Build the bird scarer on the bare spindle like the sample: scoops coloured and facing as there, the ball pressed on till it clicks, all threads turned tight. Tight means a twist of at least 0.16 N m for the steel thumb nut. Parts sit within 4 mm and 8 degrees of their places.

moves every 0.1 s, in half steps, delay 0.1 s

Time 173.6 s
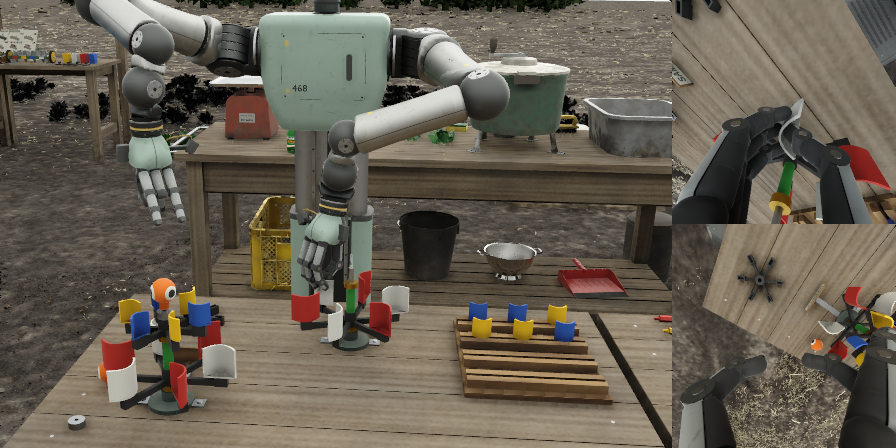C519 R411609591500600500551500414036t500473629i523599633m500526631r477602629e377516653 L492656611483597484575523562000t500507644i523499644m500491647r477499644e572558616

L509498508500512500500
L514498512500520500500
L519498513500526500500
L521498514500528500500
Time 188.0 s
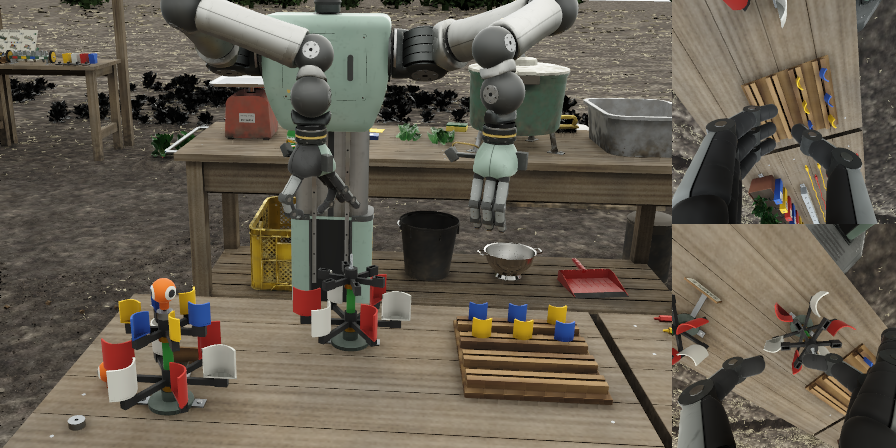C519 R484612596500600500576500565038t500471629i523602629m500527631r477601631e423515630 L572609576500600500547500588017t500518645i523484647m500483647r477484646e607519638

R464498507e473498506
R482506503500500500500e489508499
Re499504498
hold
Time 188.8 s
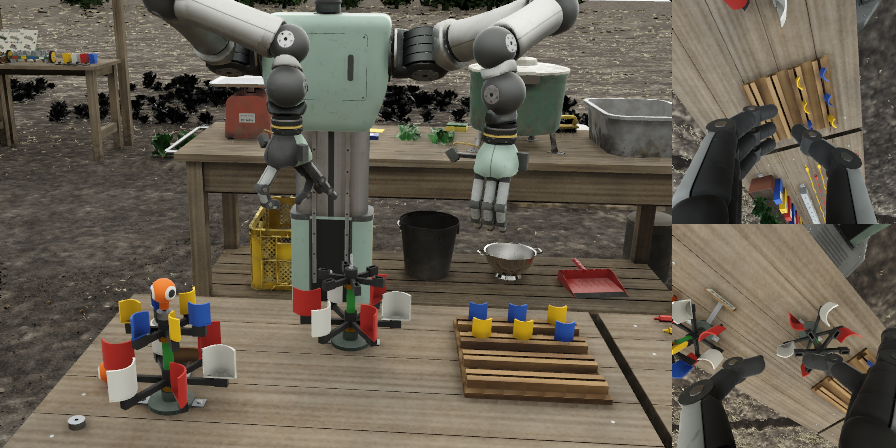C519 R475609597500600500576500565038t500471629i523602629m500527631r477601631e415512633 L572609577500600500547500589017t500518645i523484647m500483647r477484646e607519638

B515487537
R497502497 B520483550
B525479561
B527478568
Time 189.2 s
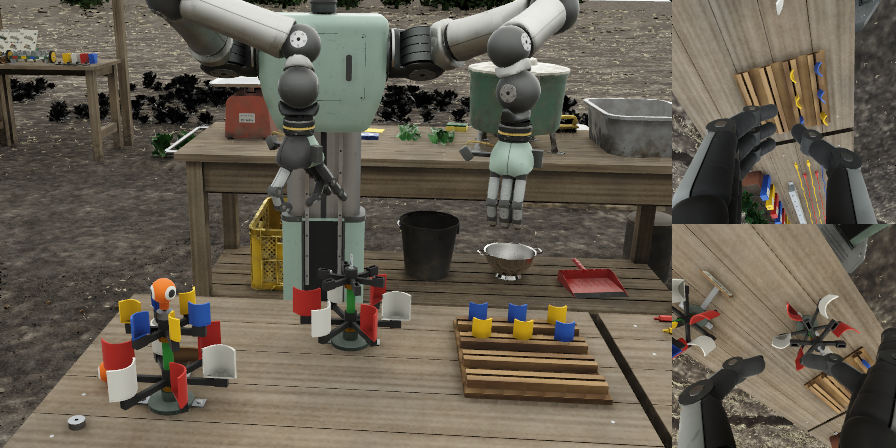C519 R483609591500600500569500572038t500471629i523602629m500527631r477601631e419512620 L581609580500600500538500593017t500518645i523484647m500483647r477484646e610519644

B528477571
B528477572
B527477569
B524480561
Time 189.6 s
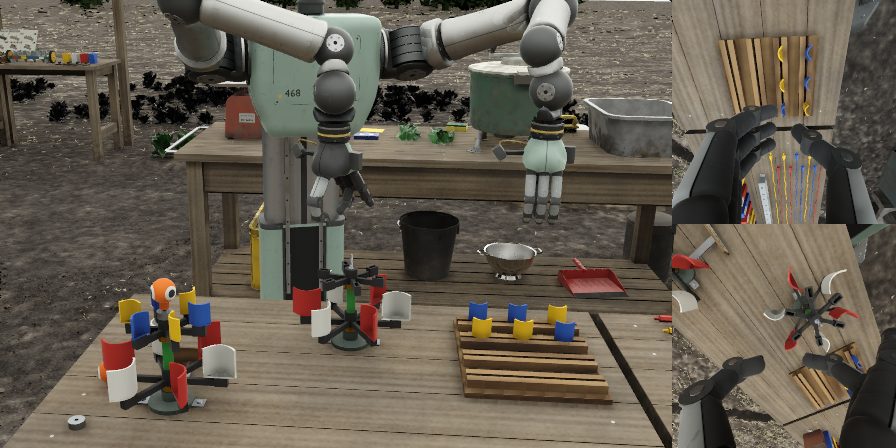C519 R503609578500600500550500586038t500471629i523602629m500527631r477601631e436512589 L601609591500600500515500599017t500518645i523484647m500483647r477484646e614519663

B520483550
B514488537
B509492523
B503498508
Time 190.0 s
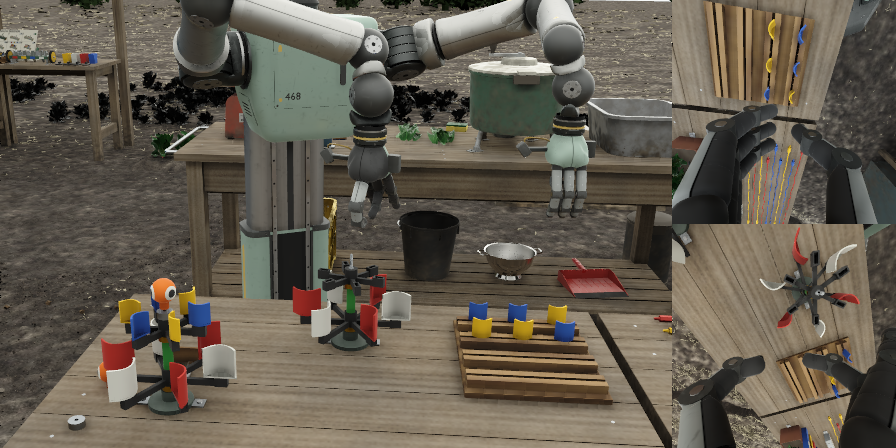C519 R514610573500600500539500592038t500471629i523602629m500527631r477601631e445512578 L610609598500600500502500600017t500518645i523484647m500483647r477484646e614519670

hold
hold
hold
hold
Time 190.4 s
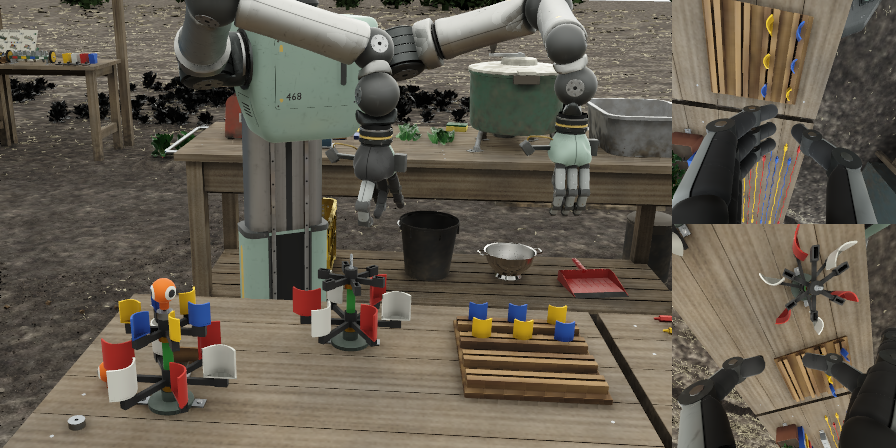C519 R516609574500600500537500593038t500471629i523602629m500527631r477601631e446512577 L611609600500600500500500600017t500518645i523484647m500483647r477484646e614519671

hold
hold
hold
hold
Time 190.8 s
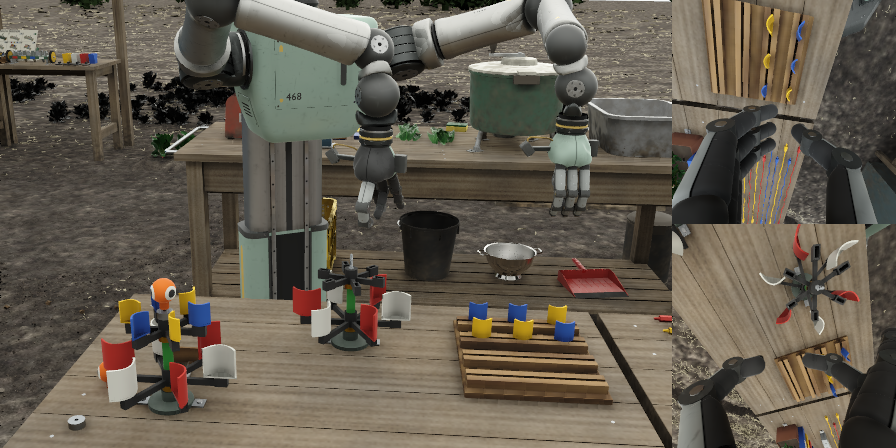C519 R516609573500600500537500593038t500471629i523602629m500527631r477601631e446512577 L611609599500600500501500600017t500518645i523484647m500483647r477484646e614519671

R482500497498498499500
R462504491 L496498501
R431508479495496497500
R405510471493492496500
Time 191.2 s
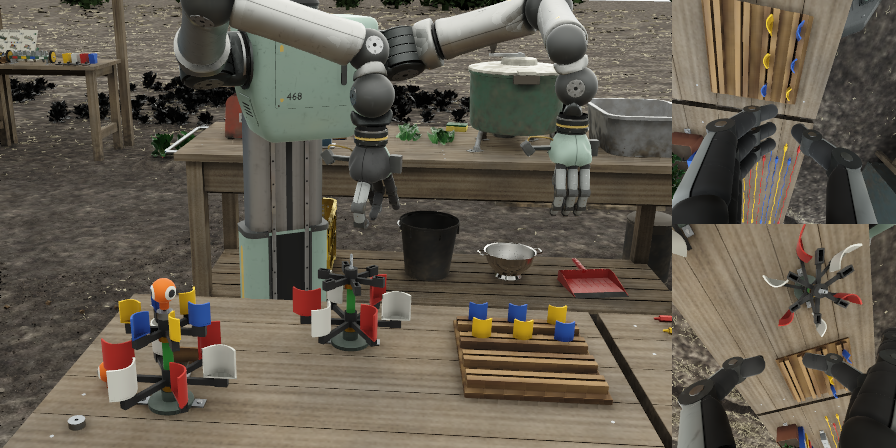C519 R513610572500600499537501593038t500471629i523602629m500527631r477601631e443512576 L612609600500600500500500600017t500518645i523484647m500483647r477484646e614519671

R387512466493490496500e396500494
R380512464493488496500e390502502
R381512466491488497500e390508509
R383510467493486498500e391514515
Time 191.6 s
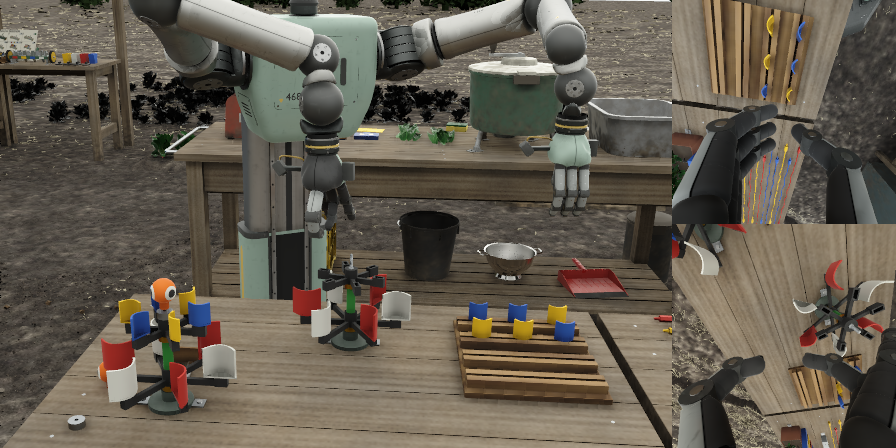C519 R490613564504600494530505595038t500471629i523602629m500527631r477601631e420512575 L611609599500600500501500600017t500518645i523484647m500483647r477484646e614519671

R383504465499480504500e403512519
R386498462503476510500e424504523
R388498455505474509500
R389502451506472506500
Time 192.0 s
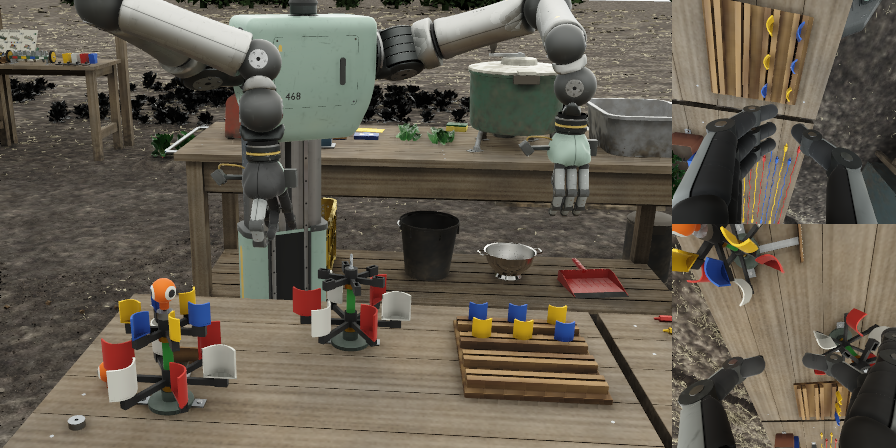C519 R466614556503600492516507598038t500471629i523602629m500527631r477601631e398514580 L611609600500600500500500600017t500518645i523484647m500483647r477484646e614519671

R386506449506472505500
R389510451503474503500e443534520
R388510449503476503500
R390512450503476503500
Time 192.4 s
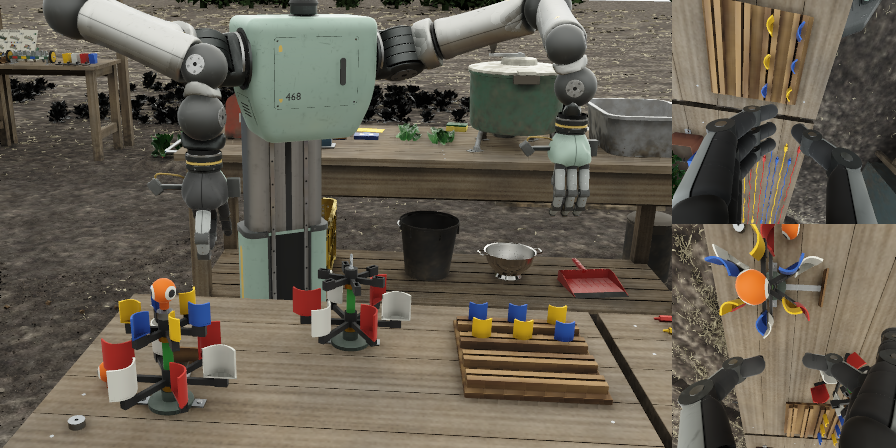C519 R442616545501600496496504600038t500471629i523602629m500527631r477601631e383519585 L611609600500600500500500600017t500518645i523484647m500483647r477484646e614519671

R392516449501476502500
R395522451501476502500e472534511
R395536453501478502500e480540504
R400552455501478502500e491542497
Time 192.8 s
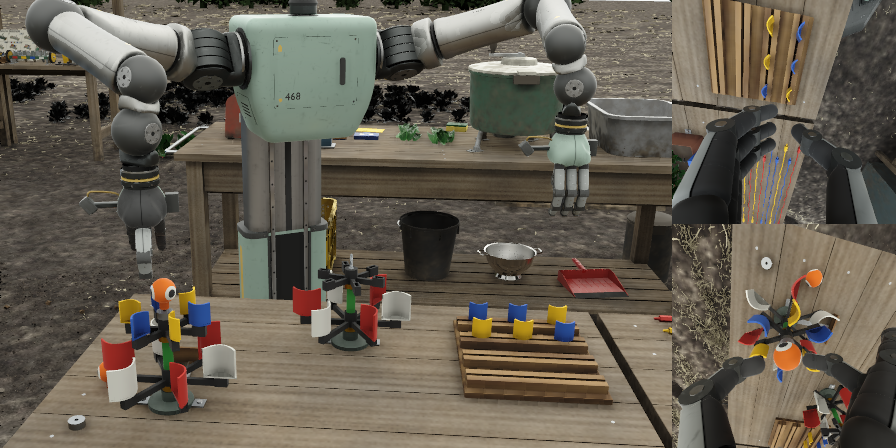C519 R418619533501600498478502598038t500471629i523602629m500527631r477601631e374526589 L611609600500600500500500600017t500518645i523484647m500483647r477484646e614519671

R412568458500480500500e502548487
R422582463500482500500e507556483
R437594473501486502500e516562478
R450604480501488502500e521562475
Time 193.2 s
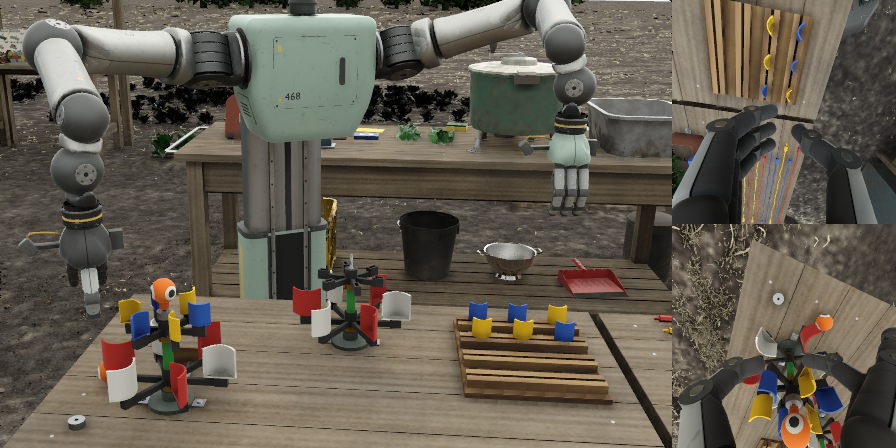C519 R399634524501600500464500593038t500471629i523602629m500527631r477601631e373536588 L611609599500600500500500600017t500518645i523484647m500483647r477484646e614519671

R466612485498492501500e526568475
R476616491498494499500
R486608496
R494596500498498501500
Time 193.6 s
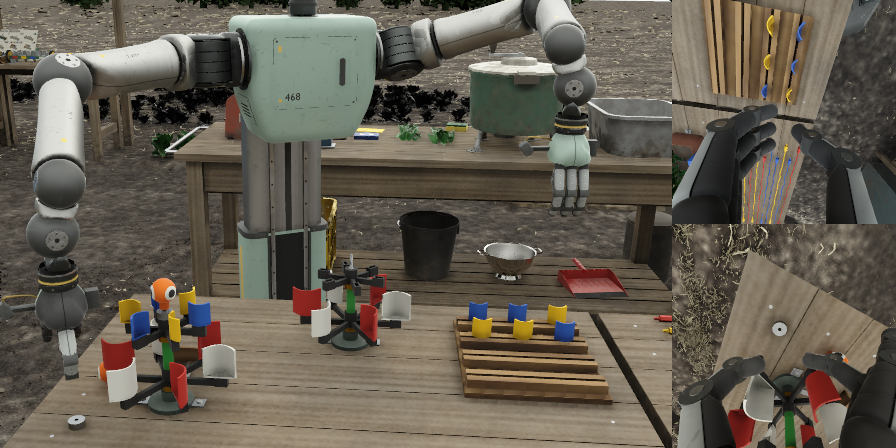C519 R390658520500600501458500591038t500471629i523602629m500527631r477601631e378550584 L611609599500600500500500600017t500518645i523484647m500483647r477484646e614519671

R499572502
R501542502
R502516501
R501502504
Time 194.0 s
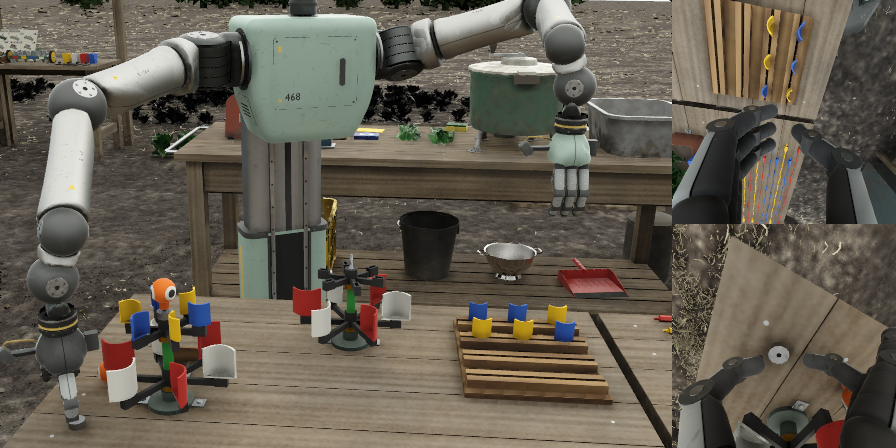C519 R388675519500600501457500590038t500471629i523602629m500527631r477601631e384560581 L611609599500600500500500600017t500518645i523484647m500483647r477484646e614519671

hold
hold
hold
hold
R503496503
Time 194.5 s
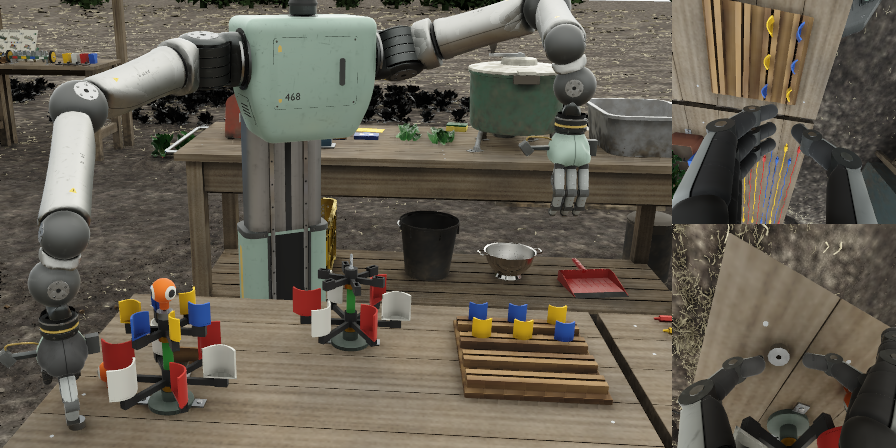C519 R388676519500600500458500591038t500471629i523602629m500527631r477601631e384560581 L611609599500600500500500600017t500518645i523484647m500483647r477484646e614519671

R505496503
R503496503
hold
hold
hold
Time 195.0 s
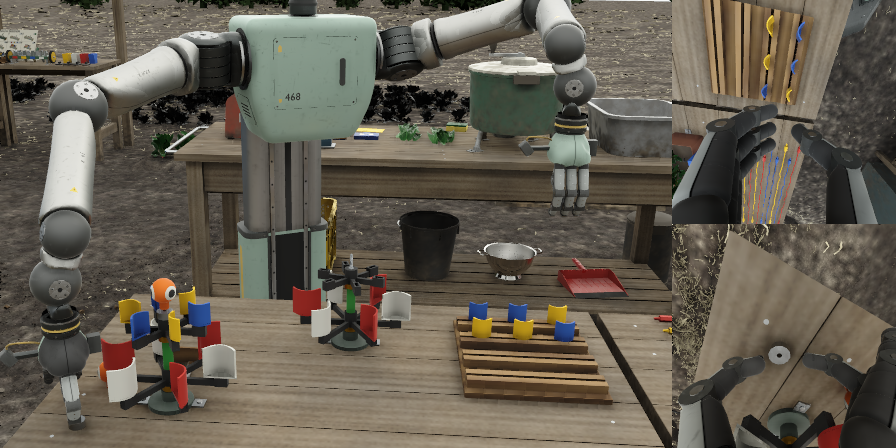C519 R389675519500600500458500591038t500471629i523602629m500527631r477601631e384560581 L611609599500600500500500600017t500518645i523484647m500483647r477484646e614519671

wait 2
R511510503
R519524500
R515532502
R509530501t500502500m500498500r500502498
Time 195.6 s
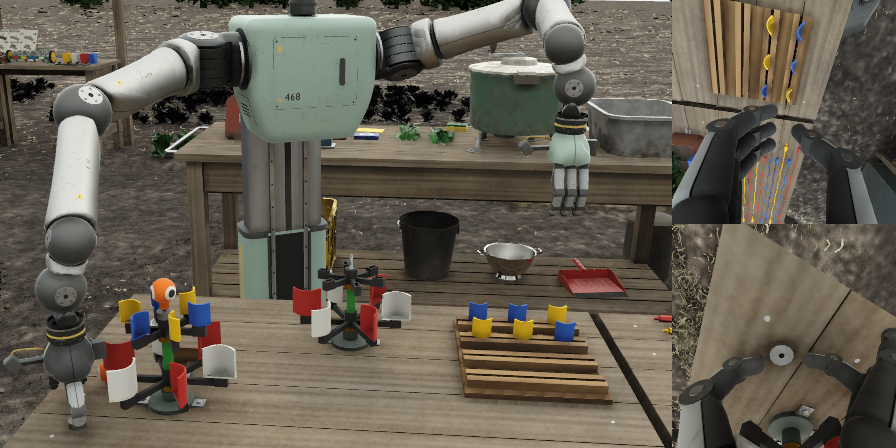C519 R391679519500600500458500591038t500471629i523602629m500527631r477601631e386562580 L611609600500600500500500600017t500518645i523484647m500483647r477484646e614519671

R503518503t500505500m500495500
R501506502m500495500
Rm500495500
Rt500503500m500495500
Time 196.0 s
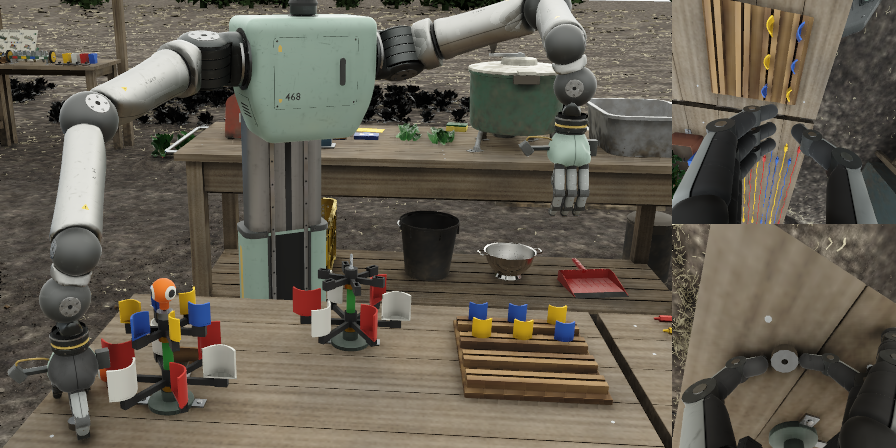C519 R392682519500600500458500591031t500474629i523602629m500523630r477600632e388565579 L611609600500600500500500600017t500518645i523484647m500483647r477484646e614519671

R499502504m500495500
Rt500503500m500495500
Rt500503501m500495501
Rt500501501m500500501
Rt500501500i500499501m500498499r500502498
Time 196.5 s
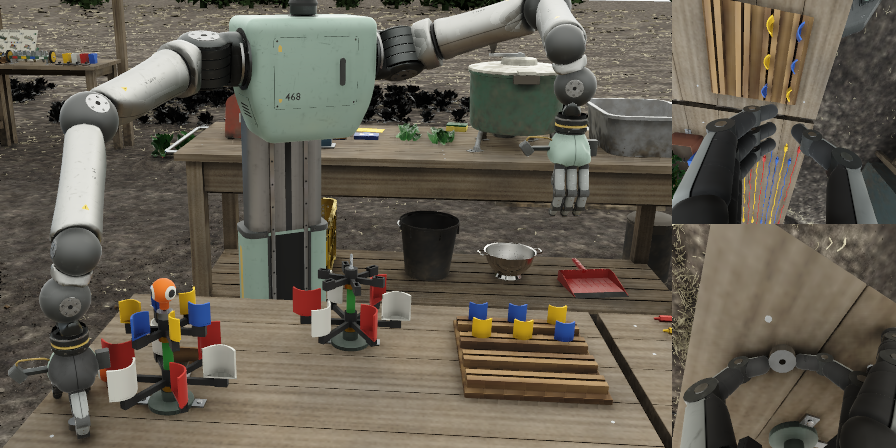C519 R392682519500600500458500591023t500477629i523602629m500518631r477600632e388565579 L611609600500600500500500600017t500518645i523484647m500483647r477484646e614519671

R497500505t500502498i500495505m500495497r500499501
R497488505t500503498i500494505m500493496r500495504
R499468504t500505499i500494505m500492497r500493505
R501434502500498500500i500494505r500493506
R504404505500496500500t500503499i500494505m500495499r500493505
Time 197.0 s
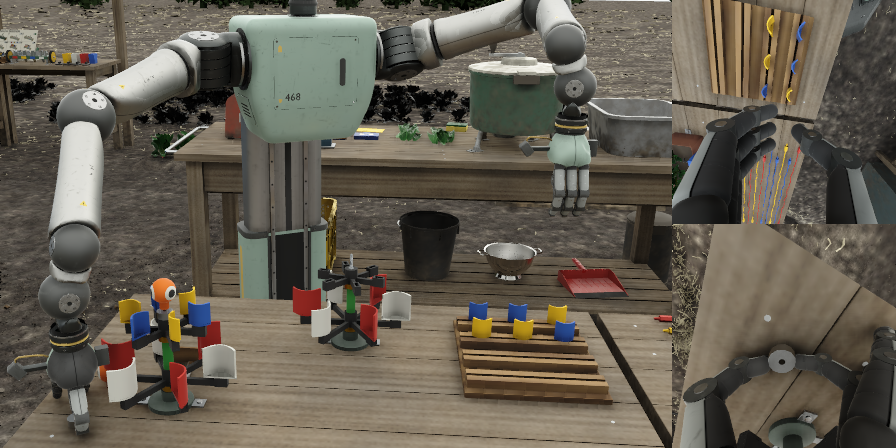C519 R392678519500600500457500590022t500477628i523596634m500517630r477594636e385560580 L611609599500600500500500600017t500518645i523484647m500483647r477484646e614519671

R509384510500494500500t500502499i500493505m500496498r500494504
R516374512500488500500t500503499i500497502m500495498r500496502
R526376517502480499500m500494497r500498501
R536380522503472497500t500504498i500498501m500493497r500496502
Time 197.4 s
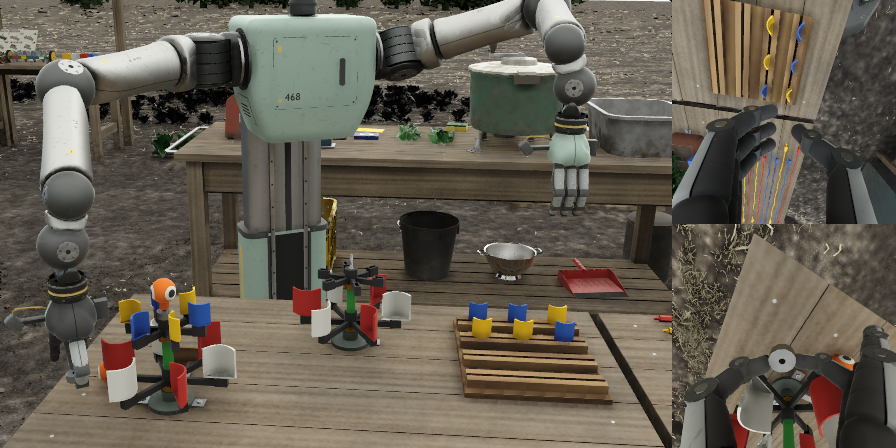C519 R394657520500600499453501588022t500477629i523590639m500517631r477588640e377550584 L611609600500600500500500600017t500518645i523484647m500483647r477484646e614519671

R549390529503464497500i500496502r500494503
R559398536501456498500i500495503e489458512
R570410545501446496500i500495503r500495503e496460507
R578424549503440495500i500495503r500495502e506460500
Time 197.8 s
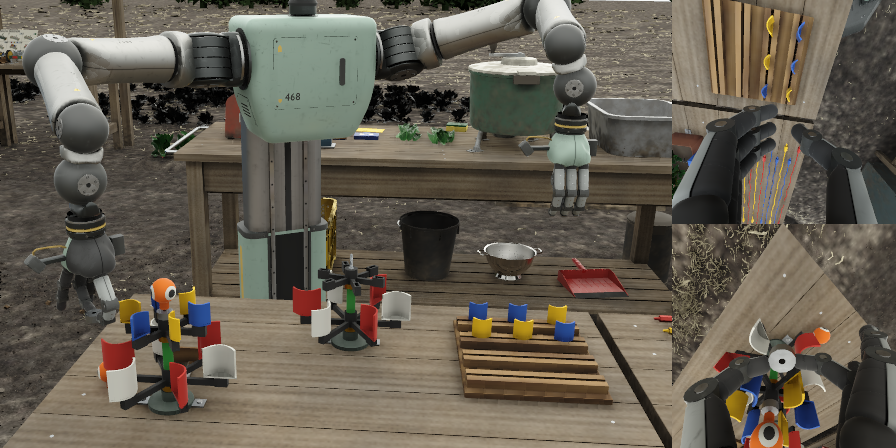C519 R405630527502600500428502569022t500478628i523586641m500517630r477582643e371538590 L611609599500600500500500600017t500518645i523484647m500483647r477484646e614519670

R583442554503434495500e511462496
R588454555501432496500e515470493
R588464557500432494500e521480487
R591470558502430493500t500503499i500499500m500494497e524480484
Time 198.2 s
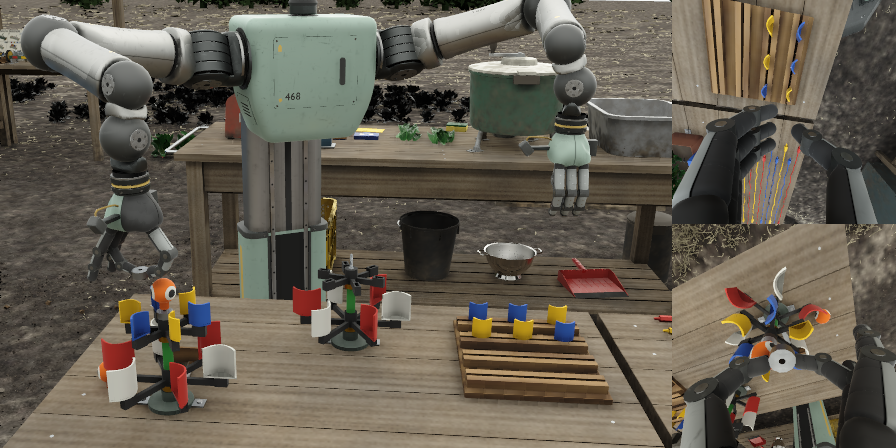C519 R424619538504600502403504526021t500478628i523582643m500517630r477578645e373531589 L611609600500600500500500600017t500518645i523484647m500483647r477484646e614519670

R590474556500432494500m500495498r500501500e535476479
R593476557500434494500m500494497e544462478
R599478557501434496500i500498501m500495498e558458472
R601486557504438499500i500499500r500502499e575462464
